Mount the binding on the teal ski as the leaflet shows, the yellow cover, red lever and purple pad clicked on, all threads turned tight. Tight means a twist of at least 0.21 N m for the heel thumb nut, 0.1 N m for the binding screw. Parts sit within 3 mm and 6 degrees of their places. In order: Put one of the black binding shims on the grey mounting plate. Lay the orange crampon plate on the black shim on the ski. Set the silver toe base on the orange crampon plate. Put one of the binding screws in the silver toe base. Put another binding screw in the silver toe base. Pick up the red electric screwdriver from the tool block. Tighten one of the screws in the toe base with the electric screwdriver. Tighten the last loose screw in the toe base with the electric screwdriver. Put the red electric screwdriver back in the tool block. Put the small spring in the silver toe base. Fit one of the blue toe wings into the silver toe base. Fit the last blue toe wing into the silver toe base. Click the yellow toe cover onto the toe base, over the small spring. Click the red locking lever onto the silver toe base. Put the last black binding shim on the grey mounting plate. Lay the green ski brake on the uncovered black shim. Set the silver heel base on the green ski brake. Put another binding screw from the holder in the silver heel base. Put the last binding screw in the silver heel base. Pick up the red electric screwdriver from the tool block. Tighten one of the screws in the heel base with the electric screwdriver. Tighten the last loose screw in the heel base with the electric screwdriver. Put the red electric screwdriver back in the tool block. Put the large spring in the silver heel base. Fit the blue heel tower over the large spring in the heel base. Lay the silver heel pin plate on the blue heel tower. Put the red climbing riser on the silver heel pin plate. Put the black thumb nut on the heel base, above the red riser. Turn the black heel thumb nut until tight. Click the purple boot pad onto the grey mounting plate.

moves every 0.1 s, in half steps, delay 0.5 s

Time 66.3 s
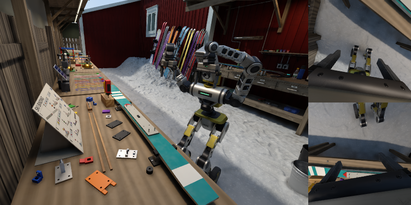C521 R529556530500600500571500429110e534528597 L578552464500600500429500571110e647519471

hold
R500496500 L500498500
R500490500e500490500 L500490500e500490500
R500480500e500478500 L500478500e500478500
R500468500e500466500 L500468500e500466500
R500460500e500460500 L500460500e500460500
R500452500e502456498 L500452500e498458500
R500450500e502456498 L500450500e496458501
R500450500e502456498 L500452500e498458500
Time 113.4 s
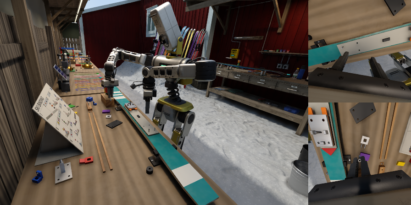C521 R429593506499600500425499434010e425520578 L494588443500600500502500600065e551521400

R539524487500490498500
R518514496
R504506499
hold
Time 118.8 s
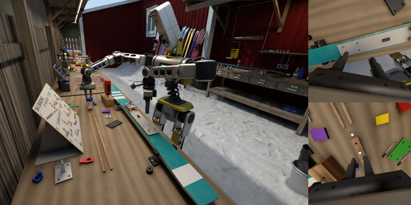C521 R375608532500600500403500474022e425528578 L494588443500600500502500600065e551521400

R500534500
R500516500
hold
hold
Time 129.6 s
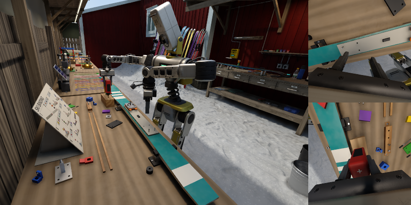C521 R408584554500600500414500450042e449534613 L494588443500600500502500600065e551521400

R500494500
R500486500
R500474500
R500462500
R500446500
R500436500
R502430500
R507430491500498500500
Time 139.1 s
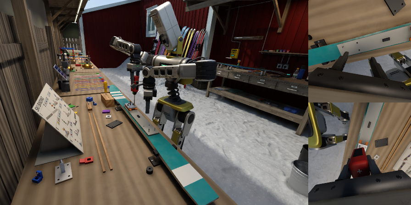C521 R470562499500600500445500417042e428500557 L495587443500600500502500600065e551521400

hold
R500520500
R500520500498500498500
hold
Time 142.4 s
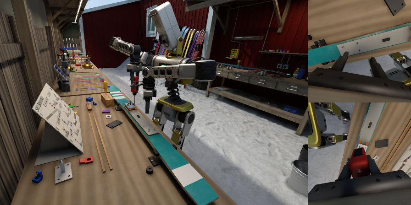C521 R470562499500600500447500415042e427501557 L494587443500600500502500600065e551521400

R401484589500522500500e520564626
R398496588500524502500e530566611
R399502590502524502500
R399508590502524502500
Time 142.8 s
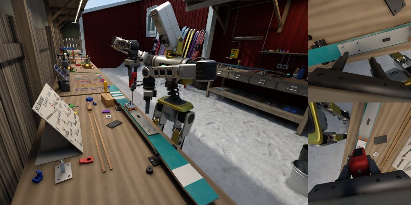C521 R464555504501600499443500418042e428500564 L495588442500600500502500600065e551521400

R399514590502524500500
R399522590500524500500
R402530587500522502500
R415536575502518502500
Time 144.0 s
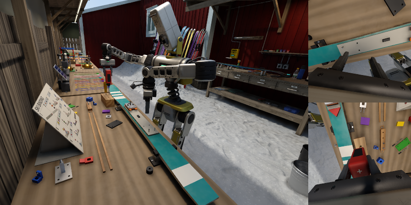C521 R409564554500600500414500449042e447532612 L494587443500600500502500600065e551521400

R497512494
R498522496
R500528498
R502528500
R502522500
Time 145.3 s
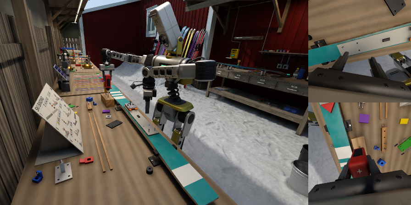C521 R408573554500600500414500450042e448533613 L494587443500600500502500600065e551521400

R502538500
R500526500
R500512498
hold
hold
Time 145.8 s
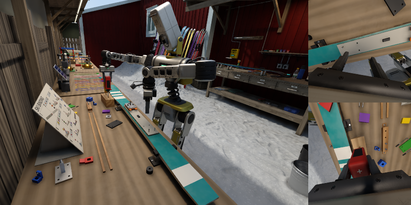C521 R408578554500600500414500450042e448533613 L494587443500600500502500600065e551521400

hold
R502500500498500498514
hold
R500500500
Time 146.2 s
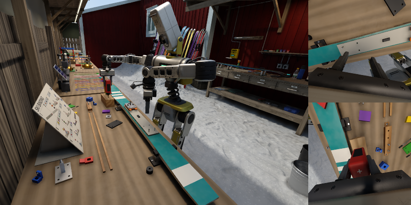C521 R408584554500600500414500450042e449533613 L494587443500600500502500600065e551521400

R500500500500500500500
R500496500
R500490500
R500478500
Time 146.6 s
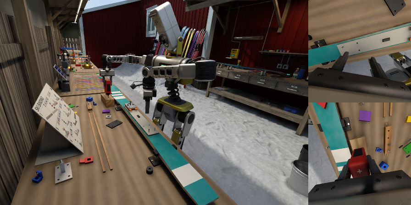C521 R408584554500600500414500450056e449533613 L494587443500600500502500600065e551521400

R500464500
R500450500
R500438500
R500432500
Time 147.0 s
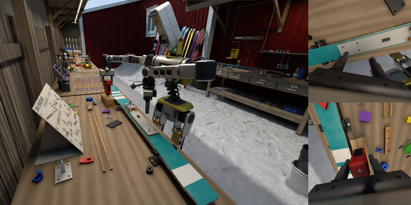C521 R408583554500600500414500450056e449533613 L494588443500600500502500600065e551521400

R500428500
R521440507500486498500
R559464521496466497500e523526519 Le498500500
R587504531493450495469
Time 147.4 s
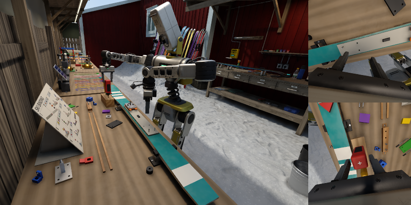C521 R408575554500600499414500450056e448533613 L494588443500600500502500600065e551521400

R593548534493442493500e570548545
R591580533495438491500e587528551
R587590531495438491500e595502550
R580594530497438490500e586480539
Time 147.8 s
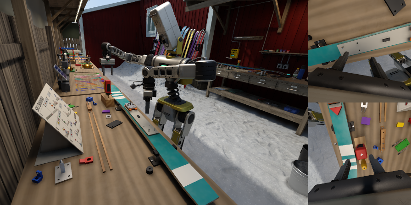C521 R414561556502600498420500440056e449533613 L494588443500600500502500600065e551521400

R574598529497436490500e574478529
R566602526497436490500e559488521
R562608524499440490500e538494511
R553604519499446492500
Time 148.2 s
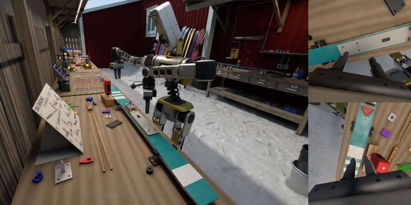C521 R433575562508600496453500412025e466540623 L494588443500600500502500600065e551521400

R540594515499454492500
R526574511501466494500
R513550508502478498500e481500494
R506528503500488500500
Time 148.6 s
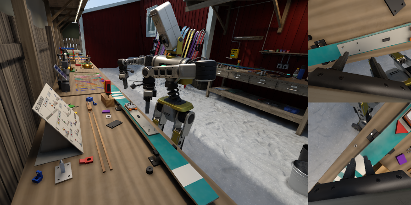C521 R448597568516599500498500400025e479536628 L494587443500600500502500600065e551521400

hold
hold
hold
hold
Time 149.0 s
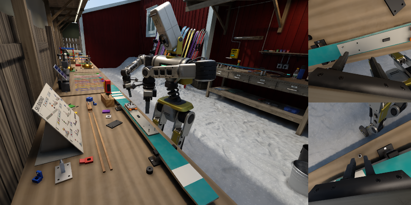C521 R454612570520598505523500403025e476534627 L494588443500600500502500600065e551521400

R498500502
hold
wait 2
R498512498
R496526499500502498500
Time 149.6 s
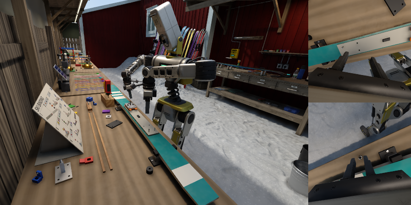C521 R454615571520598505526500403025e475534627 L494588443500600500502500600065e551521400

R496542501e462490487
R496550501500500500500e447480481
R500544500e453484480
R500532498e468492486
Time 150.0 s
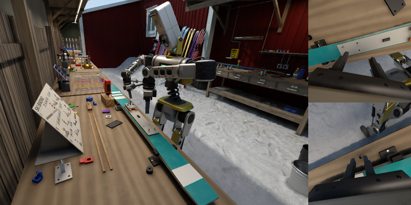C521 R454615571520598505526500403025e475534627 L494588443500600500502500600065e551521400

R500516500
hold
hold
R500500500500500500475
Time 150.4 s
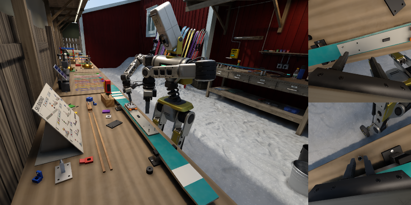C521 R453624571521598505525500403025e465531623 L494588443500600500502500600065e551521400

hold
hold
hold
hold
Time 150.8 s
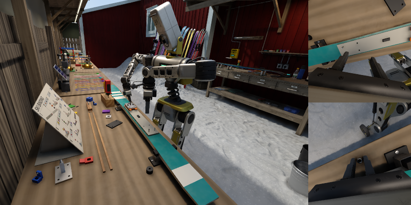C521 R453627571520598505525500403025e463531622 L494587443500600500502500600065e551521400

hold
R500494500
R500486500
R506474497502498498500e504486501 Le500500500
R513458488503496494500
R531440462506486481500
R550428433510476470500
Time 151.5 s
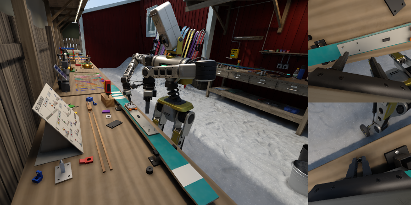C521 R453627571520598505525500403015e464531623 L494588443500600500502500600065e551521400

R555428410512470468500
R549432399513466472500
R543440392510464481500
R534446387505464489500e387504343
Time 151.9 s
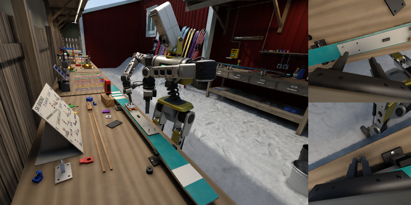C521 R455620569524597507527500404015e462529622 L494588443500600500502500600065e551521400

R525454380498464498500e410490332
R516460375493464507500
R506468372484466514500
R494478376478468519500
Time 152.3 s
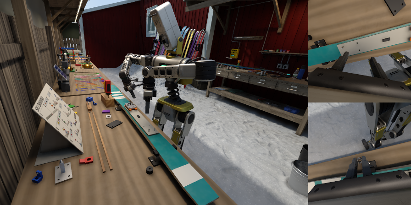C521 R466605549540589523549500413015e437534601 L494587443500600500502501600065e551521400

R475494400476474519500
R459510431478480515500
R459516467481488510500
R471516494489492507500
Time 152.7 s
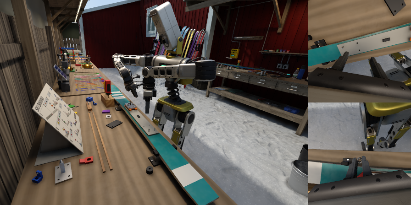C521 R470595523531590531571500429015e422531566 L494587443500600499502501600065e551521400

R484508504
hold
hold
hold
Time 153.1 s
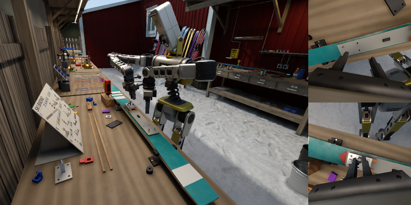C521 R465595505515597521582500443015e421530556 L494588443500600500502500600065e551521400

R500508500498500500500
R500514500
R502518500e499500496
R500518500
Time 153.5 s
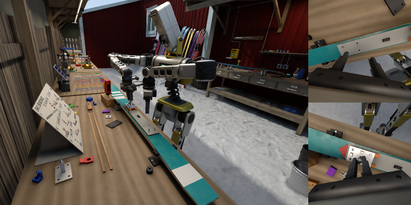C521 R462596505512598518583500445015e421530558 L494588443500600500502500600065e551521400

R500520500
R500524500
R500524500
R500520500
R500512500
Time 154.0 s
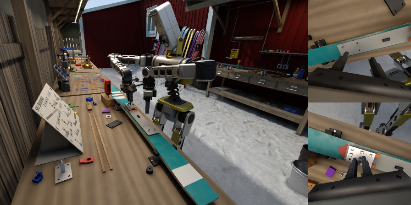C521 R462598505512598517583499445015e421531558 L494587443500600500502500600065e551521400

hold
hold
R500502500500500500510
R500502500500500500508
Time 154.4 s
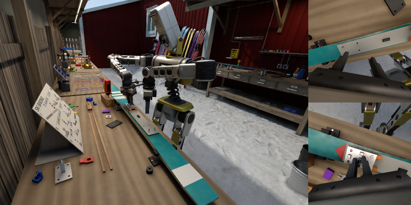C521 R462603505512598517583499445015e421533557 L494588443500600500502500600065e551521400

hold
hold
R500496502
R500490502
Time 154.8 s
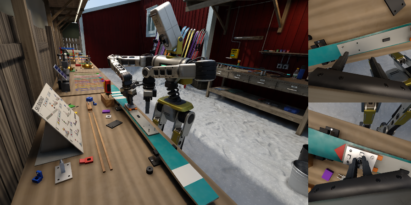C521 R462604505511598517583500445025e421533557 L494588443500600500502500600065e551521400

R500478502
R502466500
R487450490506510497500
R464434474515524490500
R435440482520536483508
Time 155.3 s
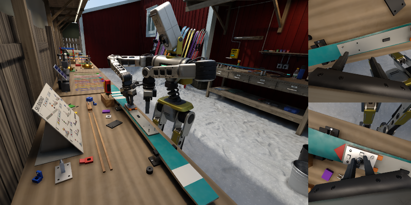C521 R462604505512598517583500445023e421533557 L494588443500600500502500600065e551521400

R409466512520542479500
R391492544518548480500
R389508559514550484500e509504567
R391518562511548489500
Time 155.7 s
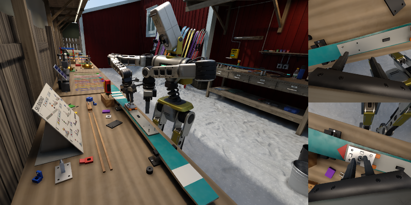C521 R460596504514597519580500441023e421529557 L494587443500600500502500600065e551521400

R393522564505548491500
R394528566501544496500
R392530568500536502500
R390534571499524510500
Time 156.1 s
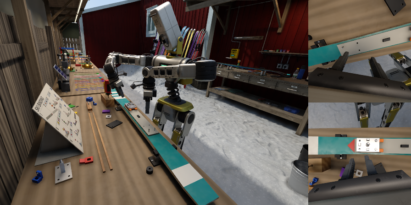C521 R440589508536590524557499418031e422529568 L494588443500600500502500600065e551521400

R390538573498512516500
R391542575497502521500e505504511
R391544577495498525500e503502506
R400542571495498527500
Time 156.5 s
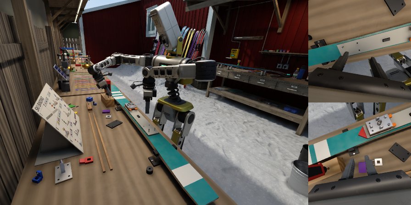C521 R417594522547587512526499404031e425532578 L494587443500600500502500600065e551521400

R417542561497498527500
R439536546499498522500
R466528531498498514500
R484518516499500508500
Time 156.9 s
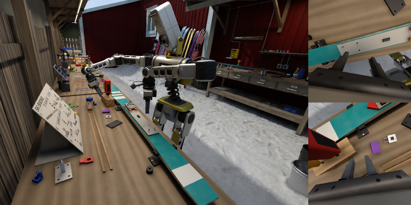C521 R394602538538592506518499402031e426533581 L494588443500600500502500600065e551521400

hold
hold
hold
hold
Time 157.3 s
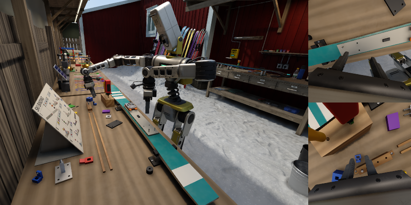C521 R380609550524597504518500402031e426535582 L494588443500600500502500600065e551521400

R499514496500498500500
R497526494
R497542494500498500500
R498548496
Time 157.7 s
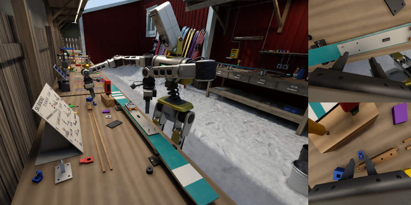C521 R378612552521598504518500402031e426535582 L494588443500600500502500600065e551521400

R500544500
R500534500
R500518500
hold
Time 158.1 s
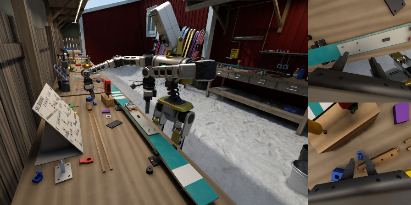C521 R377615551521598504519500402031e426538580 L494588443500600500502500600065e551521400

R500500500
R500500500500500502469
hold
hold
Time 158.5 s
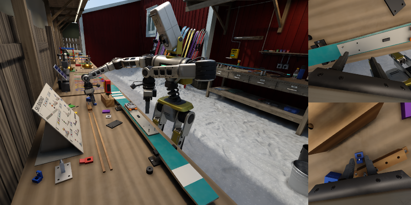C521 R377623551521598504520500402031e425541577 L494588443500600500502500600065e551521400

hold
hold
hold
R501494496
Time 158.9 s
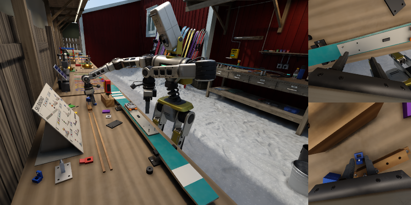C521 R377624551520598504520500402017e425541578 L494588443500600500502500600065e551521400

R504486487
R523474459
R545462430
R570452420
R589446422500500498500e505470522
R600444429e507472523
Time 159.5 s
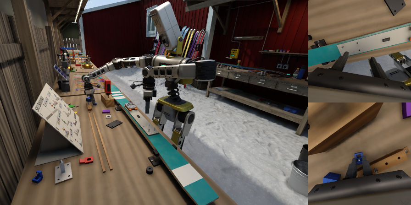C521 R378623550520598504520500402017e425540578 L494588443500600500502500600065e551521400

R604444434500498498500e504478514
R607444440500492498500
R611446441500486498500
R614452443500484498500
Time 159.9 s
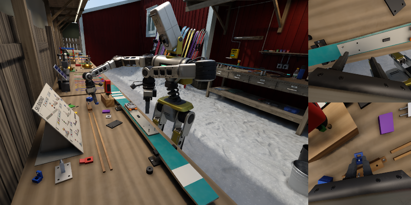C521 R388615536519598504520500402017e426537581 L494588443500600500502500600065e551521400

R616456445500482498500
R618462446500482498500
R618472448500482498500e485484443
R613488451500484498500
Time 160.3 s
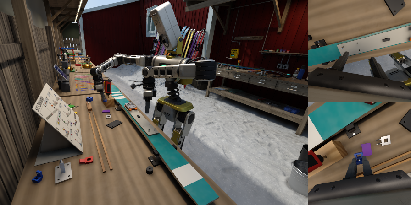C521 R414601520519598505525500403017e427531584 L494587443500600500502500600065e551521400

R599502457500486500500
R571512469500490498500
R542514480
R519510491
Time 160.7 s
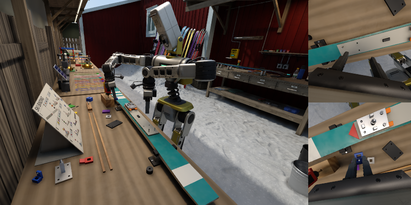C521 R435594510519598507536500407017e425530579 L494588443500600500502500600065e551521400

R506504497500500500500
hold
hold
hold
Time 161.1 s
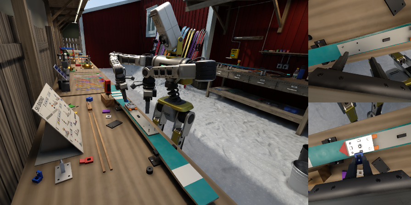C521 R454595502518598509544500410017e422528566 L494588443500600500502500600065e551521400

R500508500498500502500
R500516500
R500518500
R500518500
R500520500
R500520500
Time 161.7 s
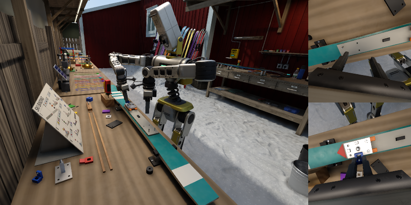C521 R455595501518598509544500410017e422529563 L494588443500600500502500600065e551521400

R500514500
hold
hold
R500504500500498500510
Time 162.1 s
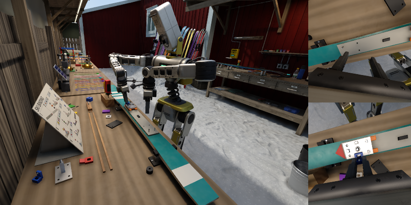C521 R455600501518598509544500410017e422531563 L494588443500600500502500600065e551521400

R500504500500498500508
hold
hold
R500494500 L495496495500498502485
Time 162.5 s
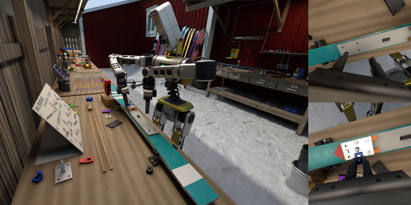C521 R455601501518598509544500410017e422532563 L494587443500600500502500600065e551521400

R500488500 L488488485501496506500
R500478500 L473482465500490514500
R500468500 L456478439499484524500
R500470500 L439474415496478535500
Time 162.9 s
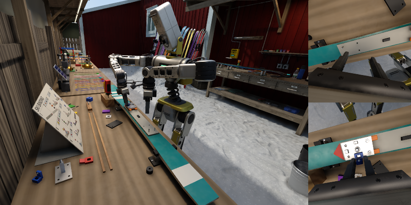C521 R455602501518598509545500411025e421532563 L494588443500600500502500600065e551521400

L428474398493472543500
L421474389492468549500e540508495
L421474385488468550500
L425476391488470546500
